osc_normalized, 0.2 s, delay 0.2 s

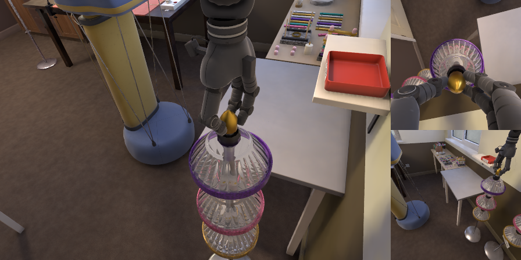R 919 -637 1140, 1 -1 -100, 19 98 0, 25, tips 0 -25 176, 15 23 178, -15 22 178. Base. Camera 1082 -972 1500, -42 56 -71, 85 51 -10

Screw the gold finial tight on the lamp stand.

[-0.006, 0.001, -0.001, -0.003, 0.002, -0.500, 0.86, 0.000, 0.000, 0.000, 0.000, 0.000, 0.000, 0.000, 0.000, 0.000, 0.000, 0.000, 0.000]
